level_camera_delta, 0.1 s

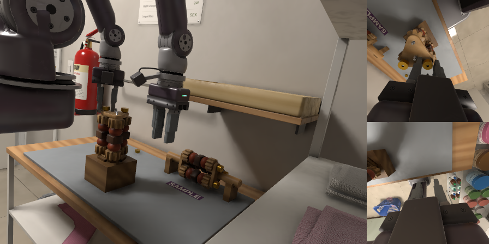R -28 153 587, 0 100 1, 78 0 -63, 31. L -235 137 795, 0 100 0, -99 0 -17, 31. Base. Camera 405, 3 19 98, 99 -14 0

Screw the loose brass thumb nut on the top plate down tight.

R500500500 L500500500500441500500 B500500500
